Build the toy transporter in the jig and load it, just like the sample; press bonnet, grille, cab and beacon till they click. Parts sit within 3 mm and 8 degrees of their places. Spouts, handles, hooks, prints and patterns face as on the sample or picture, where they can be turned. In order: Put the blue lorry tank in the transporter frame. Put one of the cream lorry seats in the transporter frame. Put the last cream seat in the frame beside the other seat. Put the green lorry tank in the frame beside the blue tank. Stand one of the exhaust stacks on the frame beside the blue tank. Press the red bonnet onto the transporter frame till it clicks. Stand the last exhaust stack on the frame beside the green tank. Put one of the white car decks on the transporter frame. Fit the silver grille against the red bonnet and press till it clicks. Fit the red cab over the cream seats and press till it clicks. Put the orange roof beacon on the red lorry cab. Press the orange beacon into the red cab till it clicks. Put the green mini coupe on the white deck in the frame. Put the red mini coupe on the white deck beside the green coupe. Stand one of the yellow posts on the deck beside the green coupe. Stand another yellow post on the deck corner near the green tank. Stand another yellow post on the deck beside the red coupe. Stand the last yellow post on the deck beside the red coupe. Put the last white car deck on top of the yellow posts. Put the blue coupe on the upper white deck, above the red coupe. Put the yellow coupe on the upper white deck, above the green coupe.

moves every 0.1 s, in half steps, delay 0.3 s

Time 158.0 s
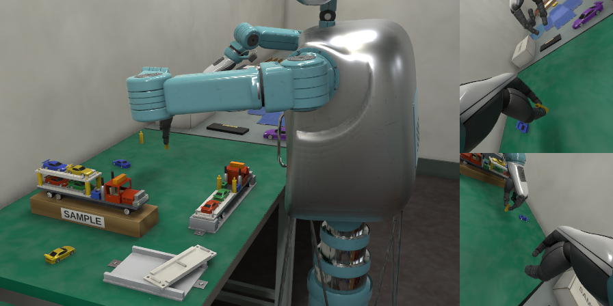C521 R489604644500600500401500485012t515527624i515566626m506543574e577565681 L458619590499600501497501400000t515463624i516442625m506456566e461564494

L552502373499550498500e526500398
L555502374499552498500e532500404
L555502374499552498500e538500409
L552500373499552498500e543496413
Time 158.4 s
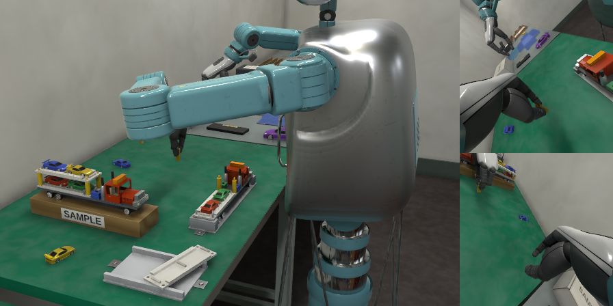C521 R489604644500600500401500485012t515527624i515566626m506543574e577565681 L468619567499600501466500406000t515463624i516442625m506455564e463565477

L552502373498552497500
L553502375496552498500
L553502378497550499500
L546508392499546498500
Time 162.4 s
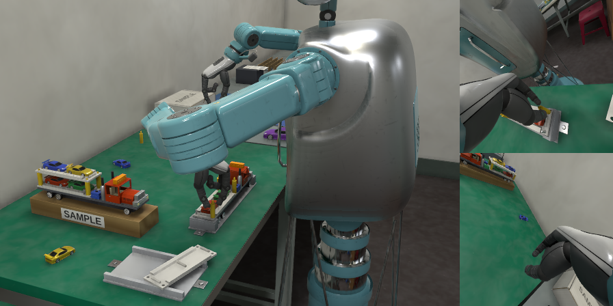C521 R489604644500600500401500485012t515527624i515566626m506543574e577564681 L491626511500600500409500460007t515468624i515437626m506456565e486564438

Lm500500502
Lm500500502
L500500500
Lm500499502
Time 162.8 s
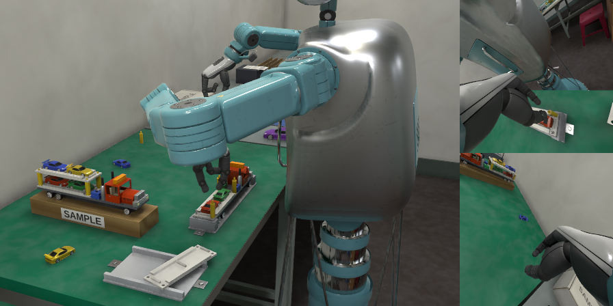C521 R489604644500600500401500485012t515527624i515566626m506543574e577564681 L491617511500600500409500460007t515469624i515437626m507458571e487561437

B499499503
B496497512
Lm500499501 B493495524
B490493536
B487490546
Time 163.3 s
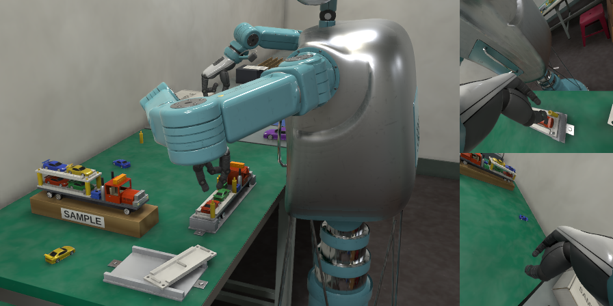C521 R489604643500600500401500484012t515527624i515566626m506543574e576565682 L492617510500600500409500459007t515469624i515437626m507457573e489561436

B484488556
B482486564
B481484570
B480483574
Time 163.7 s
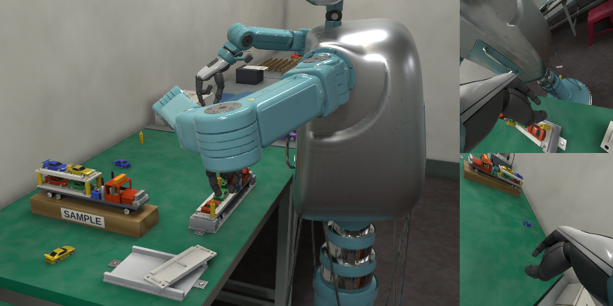C521 R484604636500600500403500474012t515527624i515566626m506543574e568565682 L500617504500600500413501450007t515469624i515437626m507457574e503561430

B479483576
B479484576
B480484574
B481485569
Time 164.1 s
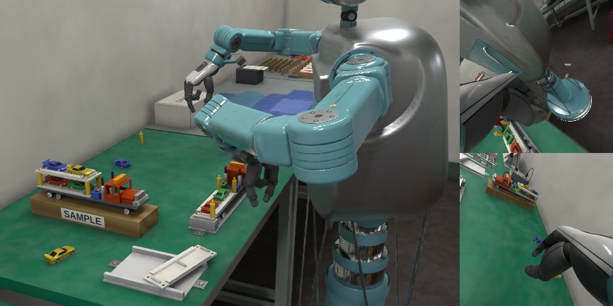C521 R477604618500600500411500455012t515527624i515566626m506543574e549565681 L520617492500600500425500433007t515469624i515437626m507457574e539561421

B483487562
B485489554
B488490544
B491493533
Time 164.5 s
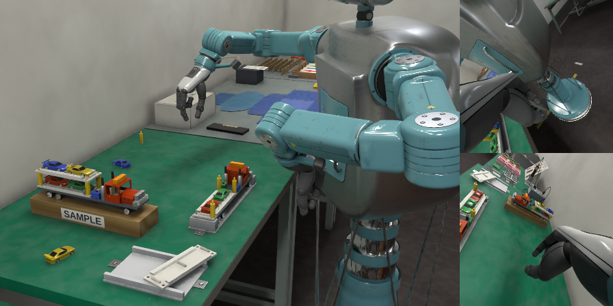C521 R474604598500600500423500436012t515527624i515566626m506543574e529565675 L544617485500600501442500418007t515469624i515437626m507457574e578561419

B494496521
B497498509
hold
hold
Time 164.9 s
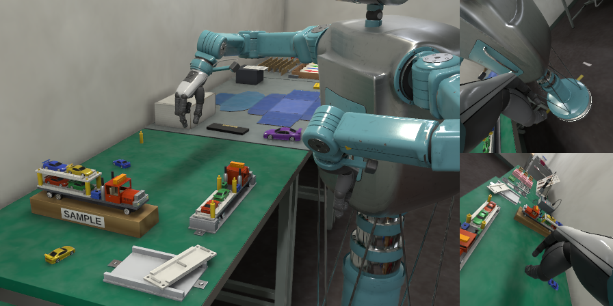C521 R474604585500600500433500426012t515527624i515566626m506543574e518565669 L559617483500600500454500411007t515469624i515437626m507457574e602561423

hold
hold
hold
hold
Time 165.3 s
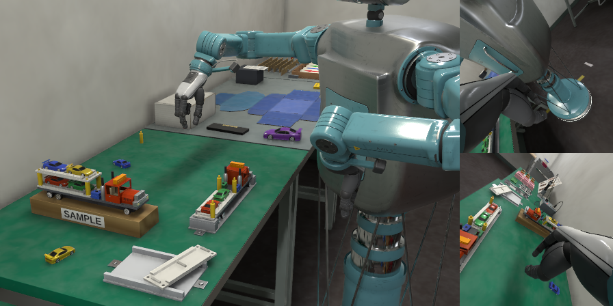C521 R474604584500600500434500425012t515527624i515566626m506543574e517565669 L561617483500600500456500410007t515469624i515437626m507457574e604561424

R493500512500504500500 L489500498500494500500
R483500526500512500500 L472500495498486501500
R469500550500522500500 L447500490498472501500
R454502572500530500500 L423500486500460500500
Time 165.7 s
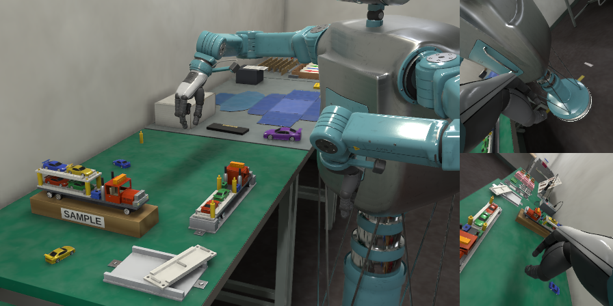C521 R474604584500600500433500425012t515527624i515566626m506543574e517564669 L560617483500600500457500410007t515469624i515437626m507457574e604561424

R443508594500538500500 L400504483500452500500
R433516608500542500500 L383510480500446500500
R429526613501544502500 L375516475500442500500e443506509
R429536613501544502500 L373520476498442501500
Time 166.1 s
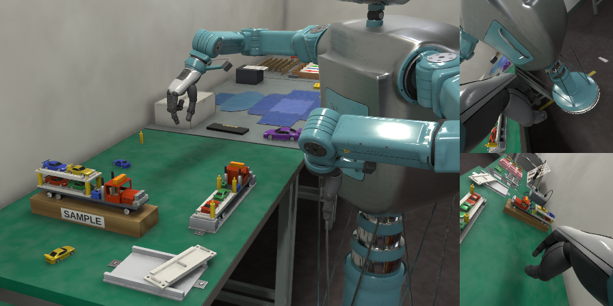C521 R467604596500600500422500438012t515527624i515566626m506543574e521563673 L548617481500600500477500403007t515469624i515437626m507457574e601562424

R429544613500544500500 L373524476499442503500
R428546616500544500500 L373526476499442503500
R428546616501544502500 L372526475498442501500
R429546613501542502500 L373526476498442501500e436508526
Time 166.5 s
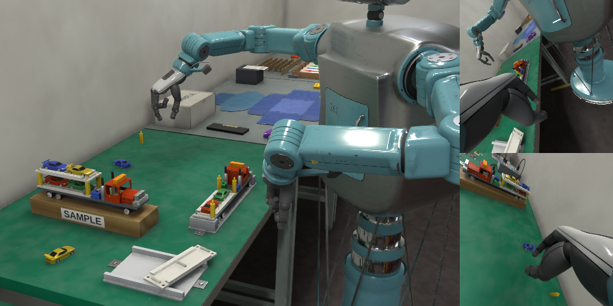C521 R452610619500600500406500465012t515527624i515566626m506543574e528561677 L522621476501600500518500402007t515469624i515437626m507457574e590563426

R430548607501542502500 L379528478499444503500e435504529
R435548601500542500500 L389526478498446504500
R448544581501534502500e473518477 L411524482498456501500
R462538559501526502500 L436520487499466503500
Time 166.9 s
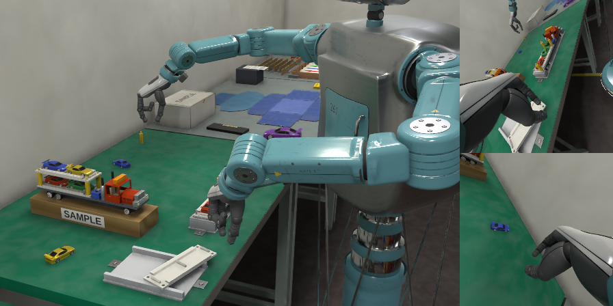C521 R437620643500600499400500495012t515527624i515566626m506543574e527563677 L496626471501600500556500417007t515469624i515437626m507457574e576567430

R478528532501516502500 L464516493499480503500
R490518514 L486512497
L496506498498498501500
R500502500
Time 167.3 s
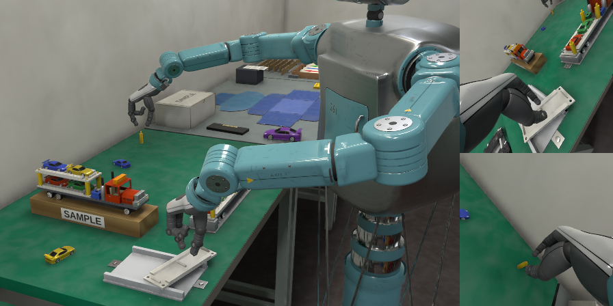C521 R427628659500600499402500518012t515527624i515566626m506543574e522567672 L479631468501600501577500437007t515469624i515437626m507457574e565568437

hold
hold
hold
R500508500
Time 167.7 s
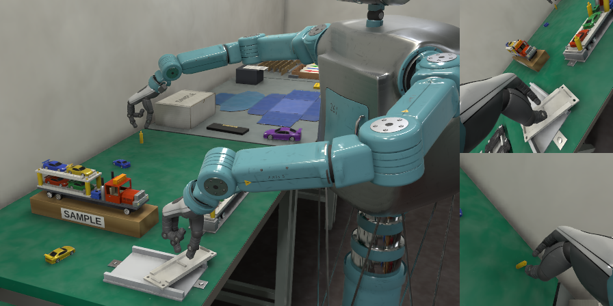C521 R426630660500600500402500520012t515527624i515566626m506543574e520568671 L478632468500600500578500438007t515469624i515437626m507457574e564569437

R499516498
R499528496
R501532494
R501530494
R501522497t500502500i500497500
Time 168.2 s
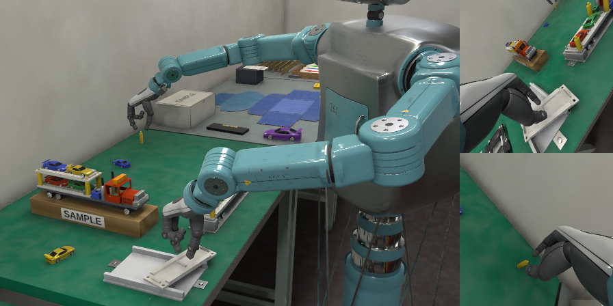C521 R426632659500600500402500520012t515527624i515566626m506543574e520569671 L478632468500600500578500438007t515469624i515437626m507457574e564569437

R499512498t500504500i500494500
R500506500t500504500
Rt500504500i500494500
R500500500t500503500i501494500
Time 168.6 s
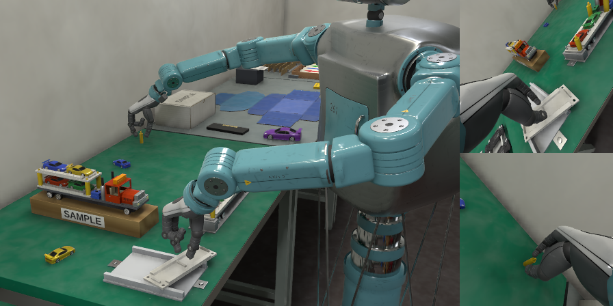C521 R427638659500600500402500519011t515528624i515565626m506543574e520571670 L478632468500600500578500438007t515469624i515437626m507457574e564569437

Rt500504500i501494500
Rt500504500i501494499
Rt500501500i500497499
Rt501505498i501493497m500500499
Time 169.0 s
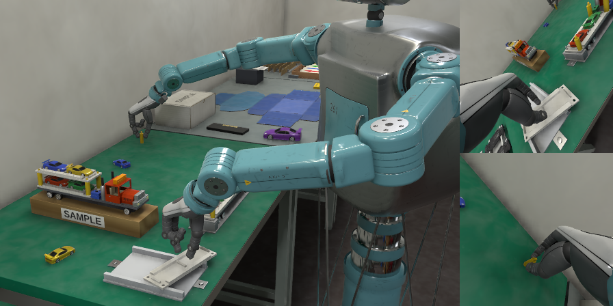C521 R427638659500600500402500519003t515533624i516558626m506543574e520571669 L478632468500600500578500438007t515469624i515437626m507457574e564569437

Rt501510496i501490496m501500497
Lt500502500i500498500m499500501
Rt501511497m500500497 Lt500510502i500487502m499500509
Rm500500497 Lt500525502i502475502m498486534
